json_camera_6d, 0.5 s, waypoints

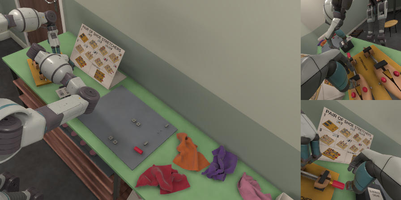R -566 -202 1689, -2 57 82, 92 -30 23, 37, tips 20 28 153, 33 84 155, 9 86 155. L -673 -325 1802, -13 66 74, -52 -68 52, 30, tips 21 -33 153, 33 -82 155, 9 -83 155. Base. Camera 1303, 13 -66 -74
{"right": {"position": [-0.566, -0.202, 1.689], "rotation": [-0.381, -0.765, 0.520, 0.925, -0.304, 0.230], "gripper": 0.037, "thumb": [0.020, 0.028, 0.153], "index": [0.033, 0.084, 0.155], "middle": [0.009, 0.086, 0.155]}, "left": {"position": [-0.673, -0.325, 1.802], "rotation": [-0.845, 0.314, -0.432, -0.517, -0.683, 0.516], "gripper": 0.030, "thumb": [0.021, -0.033, 0.153], "index": [0.033, -0.082, 0.155], "middle": [0.009, -0.083, 0.155]}, "base": [0.000, 0.000, 0.000]}

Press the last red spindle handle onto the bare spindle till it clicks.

{"right": {"position": [-0.474, -0.133, 1.630], "rotation": [-0.481, -0.715, 0.508, 0.876, -0.358, 0.324], "gripper": 0.035, "thumb": [0.021, 0.030, 0.153], "index": [0.033, 0.086, 0.155], "middle": [0.009, 0.087, 0.155]}, "left": {"position": [-0.719, -0.330, 1.752], "rotation": [-0.862, 0.293, -0.414, -0.489, -0.696, 0.525], "gripper": 0.029, "thumb": [0.021, -0.033, 0.153], "index": [0.033, -0.082, 0.155], "middle": [0.009, -0.083, 0.155]}, "base": [0.000, 0.000, 0.000]}
